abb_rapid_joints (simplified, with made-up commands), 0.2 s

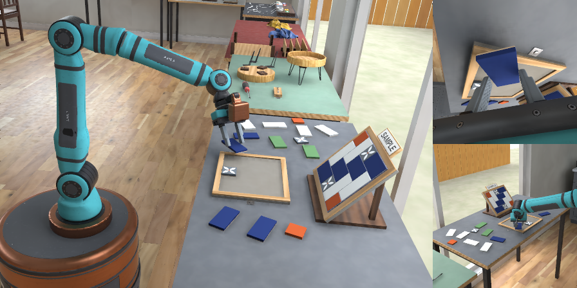R joints -2 -2 112 -37 55 75, 692 -83 63, 34 -48 -81, 82 57 1, 48. Camera 684 -1448 710, -4 90 -44, 100 7 6
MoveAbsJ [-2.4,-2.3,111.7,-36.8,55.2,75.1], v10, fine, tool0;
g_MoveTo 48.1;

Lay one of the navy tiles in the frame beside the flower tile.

MoveAbsJ [-2.0,0.0,109.4,-38.6,62.6,85.6], v80, fine, tool0;
g_MoveTo 38.8;
